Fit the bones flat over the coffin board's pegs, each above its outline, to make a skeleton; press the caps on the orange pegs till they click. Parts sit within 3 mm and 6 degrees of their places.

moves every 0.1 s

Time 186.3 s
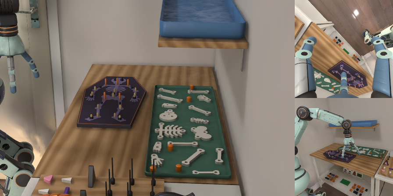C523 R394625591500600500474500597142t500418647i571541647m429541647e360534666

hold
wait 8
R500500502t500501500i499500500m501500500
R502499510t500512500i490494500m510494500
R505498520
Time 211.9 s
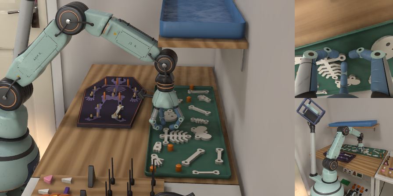C523 R517680620500600500575500567029t500478633i519511632m479512635e438583634

R499490500500499500500
hold
R500499500
hold
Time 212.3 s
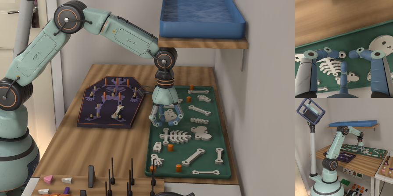C523 R517677620500600500574500567028t500478633i519511632m481511633e437583634

R500500500
R501501499
R503503495501500501500
R503505493
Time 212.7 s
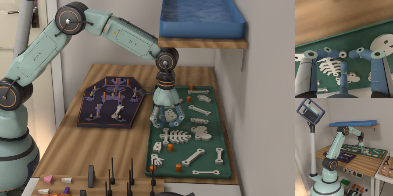C523 R518678619499600501574500567028t500478633i519511632m481511633e438584633

R502507496
R501509499
R500511500
R500511500
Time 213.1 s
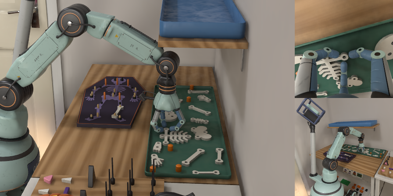C523 R518682618499600501574500567027t500478633i519511632m482511632e440585633

R500508500
R500507500
Rt500503500i497498500m500499503
Rt500504500i496498500m505496503
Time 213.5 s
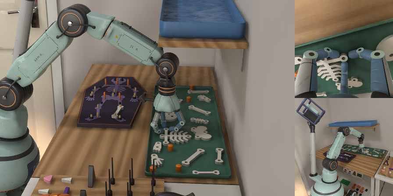C523 R518683618500600500574499567023t500480633i518510632m485510630e440585633

Rt500504500i496498500m500498503
Rt500504500i496498500m502497502
Rt500499500i496497500m498500501
Rt500501499i499499499m500498500
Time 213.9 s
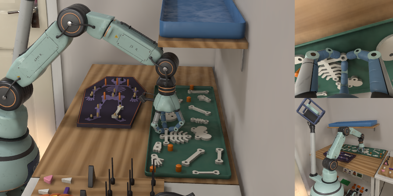C523 R518683618501600500574499567018t500482633i513508632m487510631e440585633

Rt500506495i493496494m507494495
Rt500512492i487493489m513491490
Rt500514491i485491487m516489487
Ri486492489m515489488
hold
Ri486491490
hold
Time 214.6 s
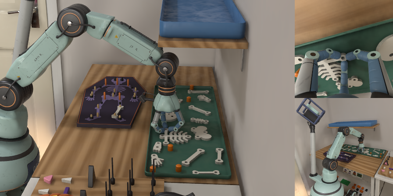C523 R518683618501600500574499567015t500483632i512507630m487509631e440585633

hold
R499501500
R499496500
R500491500
R500488500
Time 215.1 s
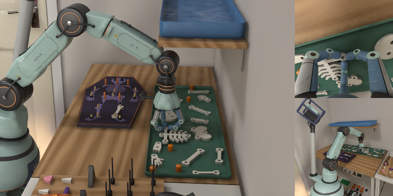C523 R518680618500600501574500567015t500483632i511507631m487509631e440585633

R500492500m517490487
hold
hold
R498494506500502500500
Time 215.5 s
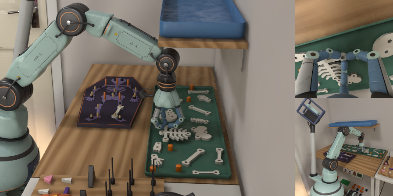C523 R518679618499600501574500567015t500483632i511507631m487509632e439584633

R495489513500506500500
R490492527499512500500
R486497540499517500500
R484499548500520500500
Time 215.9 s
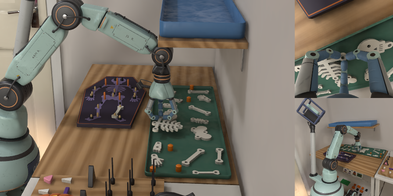C523 R513676632500600500586500550015t500483632i511507631m487509632e434580637

R483499550500522499500
R482499550500522500500
R481498551500522500500i487492490m517489486
R482498551500522500500
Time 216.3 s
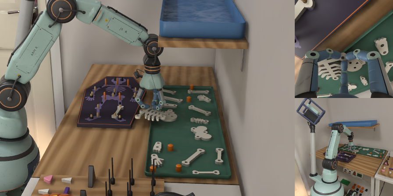C523 R505676655501600499598500519015t500483632i511507631m487509632e428575644

R482497551500522500500
R482493550500522500500
R482489550500522499500
R483487548500522499500
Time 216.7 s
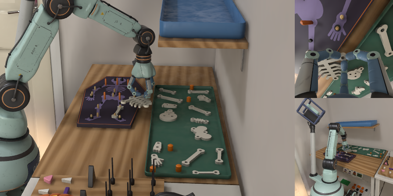C523 R497672676502600498599498486015t500483632i512507631m487509632e423573649

R482487550500522500500
R482490550500522500500
R482494550501522499500
R482497550501522499500
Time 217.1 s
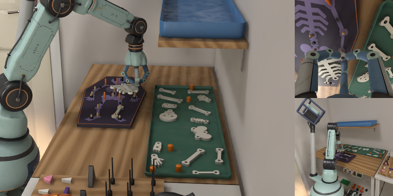C523 R488668698502600497589497455015t500483632i512507631m487509632e421572654

R482498551501523499500
R483500550500522500500
R484500546500520500500
R488503534501515499500i488492491m517489485
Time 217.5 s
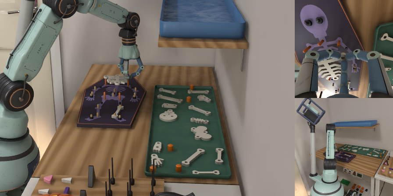C523 R481668719502600496571496430015t500483632i512507631m487509632e422575663

R492506521501510499500
R496505510
hold
hold
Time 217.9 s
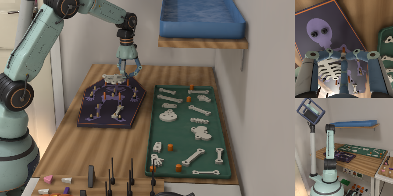C523 R479670723503600497567496425015t500483632i512507631m487509632e423576666

hold
R502502500500501500500
R503505500500502500500
R502505500
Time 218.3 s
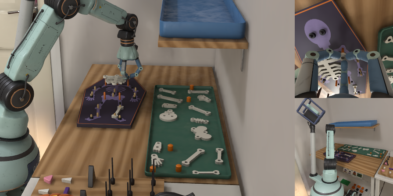C523 R480671723502600497565496424015t500483632i512507631m487509632e423576666

R501505500
R500507500
R500510500
R500512500
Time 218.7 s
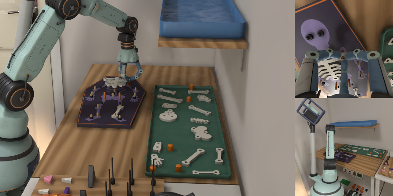C523 R480675723502600497565496424015t500483632i512507631m487509632e424577667

R500512500
R500512500
R500511500
R500507500
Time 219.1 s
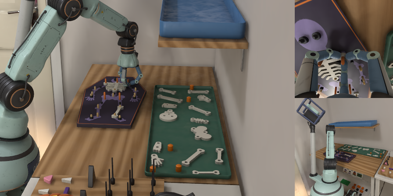C523 R480679723502600497565496424015t500483632i512507631m487509632e426578668

hold
Rm517489484
hold
Rt500510493i491494494m514491488
Rt500504498i497498498m505497497
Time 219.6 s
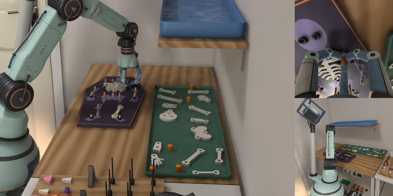C523 R480680723503600497565496424015t500483632i512507631m487509632e426579668

Rt500499500i501500500m499500500
Rt500497500i503502500m497502500
Rt500496500i504502500m496502500
Rm497502500
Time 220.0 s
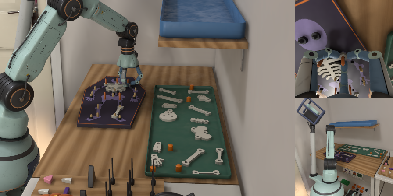C523 R480680723502600497565496424021t500479633i514508631m484510632e426579668

Ri503502501
Ri503502501m499500501
R500499500m499500501
R500495500m499500501
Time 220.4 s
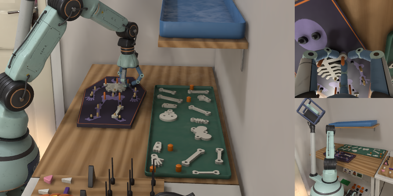C523 R480679723502600497565496424025t500478633i517510632m483511632e426579668

R500491500t500501500
R500485500m499500500
R502481500500498500500
R508482498500490500500
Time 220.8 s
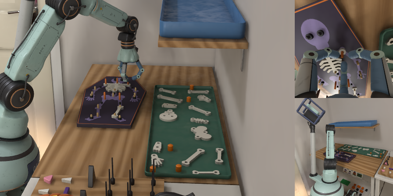C523 R481672723503600497568496427025t500479633i518510632m482511632e424577667

R515487497500481501500
R519493496499476501500
R521499495499473501500
R521502495500472501500
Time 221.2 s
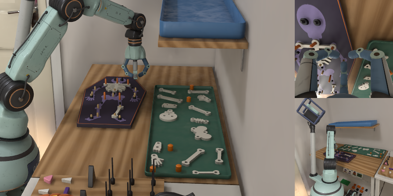C523 R489670721502600497590497457025t500479633i518510632m482511632e427579667

R521504496500473501500
R521506496500473501500
R521507496500473501500
R521507496500473500500
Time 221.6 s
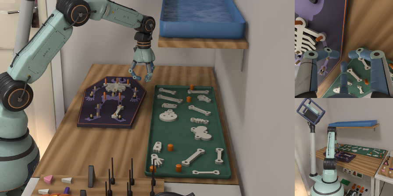C523 R499672719501600498600499496025t500479633i518510632m482511632e432584669

R521507495500473500500
R521508495500473501500
R521508496501473501500
R521507496501473500500
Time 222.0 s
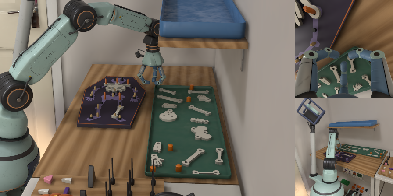C523 R508676718501600499593500537025t500479633i518510632m482511632e438589670

R521505495500472500500
R520503496500473500500
R520501496500473500500
R520501496500474500500
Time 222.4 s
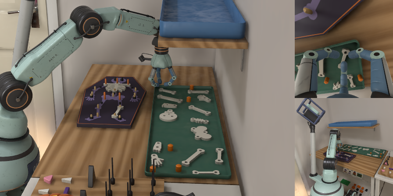C523 R517677716501600499570500571025t500479633i518510632m482511632e444596672

R518501496501476500500
R514500497501481500500
R510499498500487500500
R505500499
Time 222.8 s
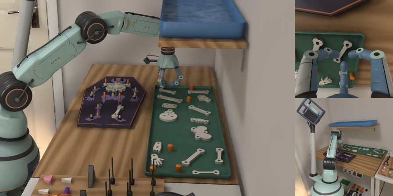C523 R523677715500600500550500586025t500479633i518510632m482511632e448601672

hold
R500500500500500500500
hold
hold
R501506499500501500500
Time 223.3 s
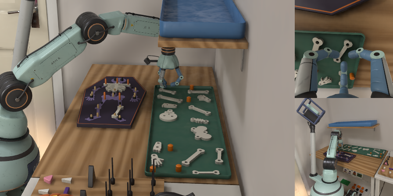C523 R523677715500600500550500587025t500479633i518510632m482511632e448602673

R501513497
R501515498500501500500
R501512500
R500509500
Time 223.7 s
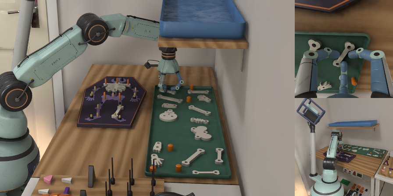C523 R523682714500600500551500586025t500479633i518510632m482511632e449603673

R500506500
R500503500
Rt500505500i496498500m504498500
hold
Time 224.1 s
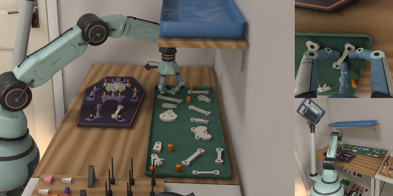C523 R523684714500600500551500586024t500481632i517510632m483510632e449603673

Ri496498500
Rt500503501i496498501m504498501
Rt500503501i496498501m503498501
Rt500498500i496497500m504497500
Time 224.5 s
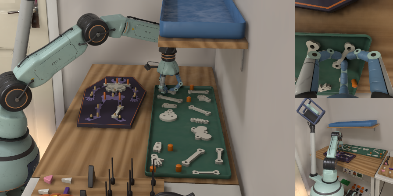C523 R523683714500600500551500586014t500485633i512508633m487508633e449603673

Ri501500500m504497500
Rm504497500
Rt500501500i500499500m500499500
Ri498498499
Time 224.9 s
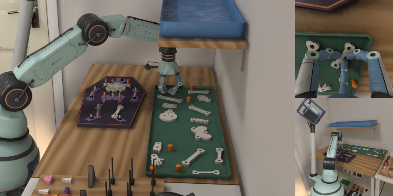C523 R523684714500600500551500586012t500483632i512507632m491506632e449603673

Ri497498499
Rm499500500
Ri499499500
hold
hold
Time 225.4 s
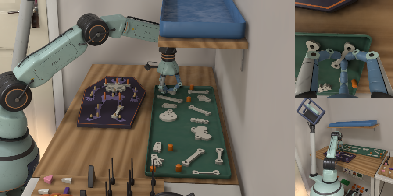C523 R523684714500600500551500586010t500484632i510507632m490506632e449603673

R500497500
R499492500
R494487499500503500500t500502499i500498500m501499500
R486485498500506500500
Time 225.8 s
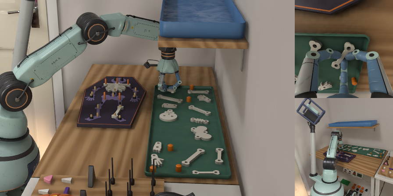C523 R522681714500600500553500585011t500484633i510506632m490506632e448601672

R470487496500512500500
R456491494500517500500
R448490493500520500500i499499499m500499499
R448488493500521501500
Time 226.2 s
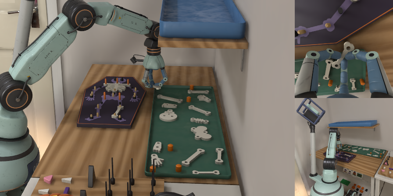C523 R505676711501600500571499570010t500484633i510506633m491506632e436585666

R446488493500522501500
R446491493500522501500
R446497493500522501500
R446503493500521501500
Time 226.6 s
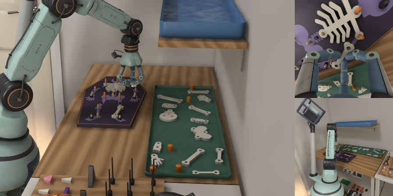C523 R481672708501600501590499543010t500484632i510506632m491506632e421573657

R445504493500522501500
R446502493500522501500
R448501493500521502500
R451501494500520502500
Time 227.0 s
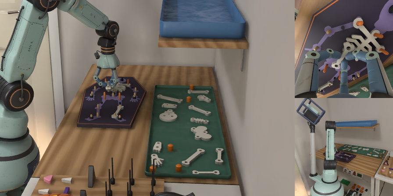C523 R457674704501600501599499512010t500484632i510506632m491506632e408566649

R463503495500515501500
R476505497500509501500
R489504499500505501500
hold
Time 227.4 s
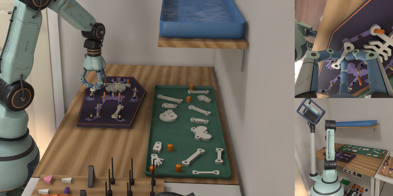C523 R446675703500600501600500495010t500484632i510506632m491506632e403564644

R500500500
hold
hold
R499500501502501500500
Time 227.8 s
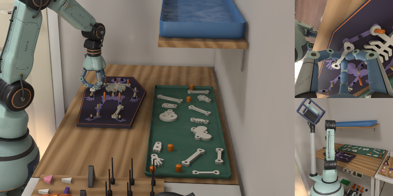C523 R445675703500600501600500495010t500484632i510506632m491506632e403564644

R498501501503502501500
R498502501502502501500
R499503501
R500506500
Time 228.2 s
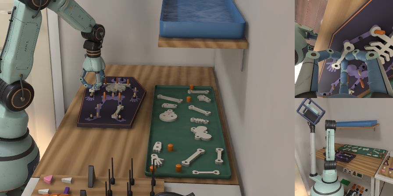C523 R445676703499600504600501493010t500484632i510506632m491506632e403564644

R500509499
R500510500
R500508500
R500505500
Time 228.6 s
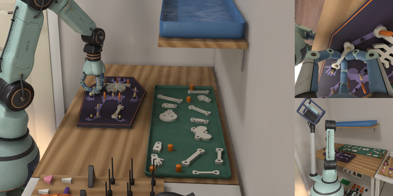C523 R445680703499600504600501493010t500484632i510506632m491506632e404565646

hold
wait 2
Rt500501500
Rt500501500i499500500m501500500
Rt500498500i502501500m498501500
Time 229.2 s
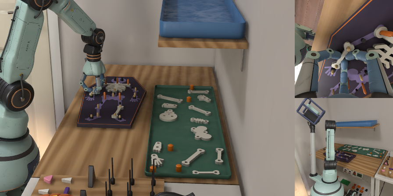C523 R445680703499600504600501493011t500484633i510506632m491506632e405565646

Rt500495500i504502500m496502500
hold
Rt500499500i505502500m495502500
hold
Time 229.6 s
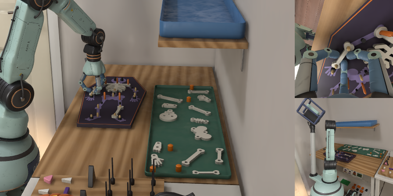C523 R445680703499600504600501493019t500479633i514508632m487508632e405565646

Rm497501501
R500498500t500501500
R500493500
R501487499
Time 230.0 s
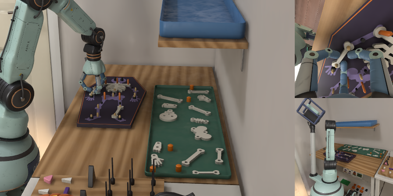C523 R445679703499600504600501493022t500481633i516509632m484509633e404564645

R504482496500499500500
R513482489500496500500t500488501i510506500m490506500
R525484478500493500500t500484504i514508504m486508504
R535488470500491500500t500487503
